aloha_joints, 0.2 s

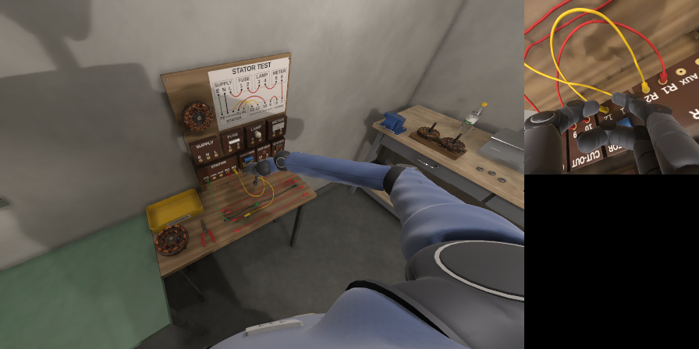R joints 48 47 -69 101 -29 -50 35, 902 -240 152, 71 5 -70, 29 89 36, 1, tips 0 -31 169, 15 9 177, -15 -25 120. Torso joints 933. Base. Head -20 45. Camera 134 -35 931, 66 -23 -72, -34 -94 0
[0.829, 0.822, -1.200, 1.755, -0.498, -0.868, 0.618, 0.00, 0.000, -0.031, 0.169, 0.015, 0.009, 0.177, -0.015, -0.025, 0.120, 0.933, 0.000, 0.000, 0.000, -0.342, 0.792]

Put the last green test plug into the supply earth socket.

[0.783, 0.802, -1.182, 1.845, -0.564, -1.084, 0.782, 0.00, 0.000, -0.032, 0.169, 0.015, 0.009, 0.177, -0.015, -0.025, 0.120, 0.934, 0.000, 0.000, 0.000, -0.342, 0.792]
